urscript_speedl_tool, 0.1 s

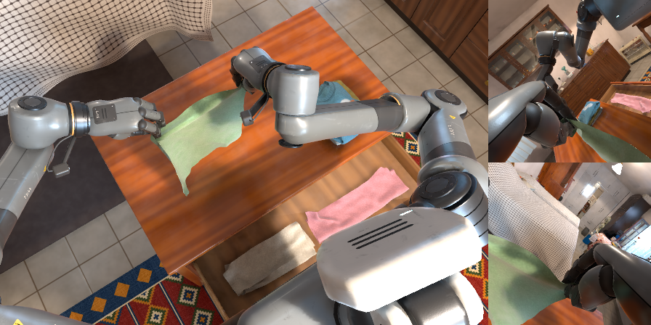R -7 743 466, -10 98 18, -50 -21 84, 0, tips 15 48 120, 24 56 125, 6 54 124, -13 50 121. L -195 742 354, 39 90 20, -89 43 -16, 0, tips 13 -49 120, 24 -52 123, 6 -59 126, -13 -50 121. Base. Camera 1834, -1 93 36, 100 1 0

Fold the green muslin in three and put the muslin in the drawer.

speedl(in_tool([0.000, 0.000, 0.000, 0.00, 0.00, 0.00]), a=5) # right
rq_move(255) # right
set_thumb([0.000, 0.000, 0.000]) # right
set_index([0.000, 0.000, 0.000]) # right
set_middle([0.000, 0.000, 0.000]) # right
set_ring([0.000, 0.000, 0.000]) # right
speedl(in_tool([0.002, -0.003, -0.002, 0.00, 0.00, 0.00]), a=5) # left
rq_move(255) # left
set_thumb([0.000, 0.000, 0.000]) # left
set_index([0.000, 0.000, 0.000]) # left
set_middle([0.000, 0.000, 0.000]) # left
set_ring([0.000, 0.000, 0.000]) # left
set_base([-0.212, 0.000, -0.01])
